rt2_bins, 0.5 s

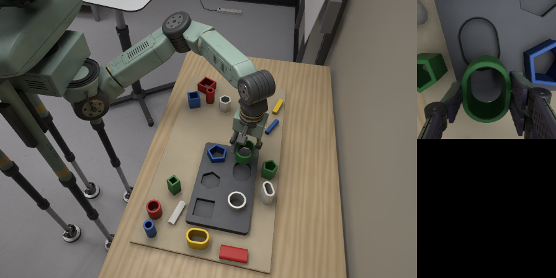R 743 -68 89, 0 0 -100, -97 23 0, 51. Base. Camera 724 -618 820, -10 61 -79, 98 17 0

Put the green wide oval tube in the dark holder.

0 128 94 121 127 128 161 167 128 128 128
